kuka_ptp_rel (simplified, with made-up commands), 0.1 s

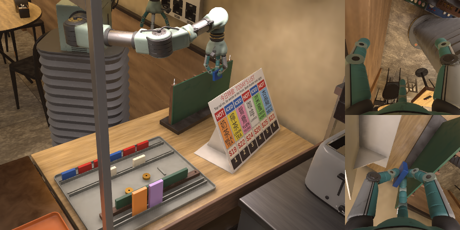R joints 94 22 -81 69 -136 120 47, 624 -147 262, 9 -1 -100, -75 66 -7, 13, tips 0 -16 146, 11 8 146, -12 8 145. L joints -25 130 34 142 -86 76 -44, 299 262 288, 0 0 -100, 0 -100 0, 142, tips 0 82 147, 71 -41 147, -71 -41 147. Torso joints 457. Base. Camera 525 -1626 974, -5 84 -54, 100 9 5

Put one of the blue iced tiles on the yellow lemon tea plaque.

R: PTP_REL {A1 0.15, A2 -2.90, A3 -0.04, A4 -1.43, A5 -0.29, A6 -0.24, A7 1.52}
R: GRIP(0.6)
